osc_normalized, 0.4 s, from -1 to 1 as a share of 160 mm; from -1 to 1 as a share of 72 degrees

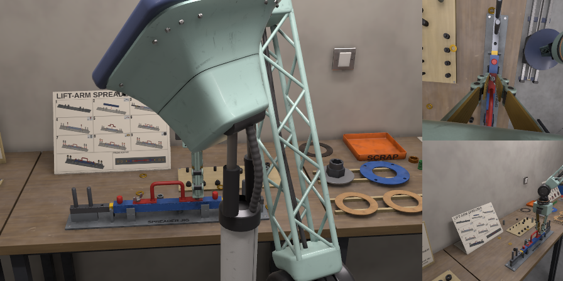R 645 -112 94, -1 0 -100, -86 51 0, 21. Base. Camera -490 549 869, 77 -48 -42, -53 -85 0

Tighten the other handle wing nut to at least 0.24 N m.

[-0.002, -0.004, 0.007, -0.001, 0.003, 0.102, 0.90, 0.000, -0.001, -0.001]
